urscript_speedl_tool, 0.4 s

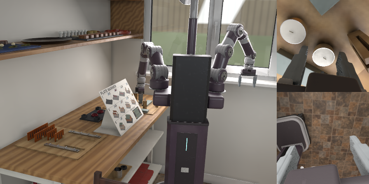R 807 482 2064, 0 100 0, 100 0 -10, 94. L 32 687 2289, -1 100 0, -7 0 100, 54. Base. Camera 717, 1 26 97, 100 -2 0

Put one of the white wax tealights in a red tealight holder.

speedl(in_tool([0.000, 0.000, 0.000, 0.00, 0.00, 0.00]), a=5) # right
rq_move(0) # right
speedl(in_tool([0.000, 0.001, 0.000, 0.00, 0.00, 0.00]), a=5) # left
rq_move(175) # left
set_base([0.000, 0.000, 0.000])
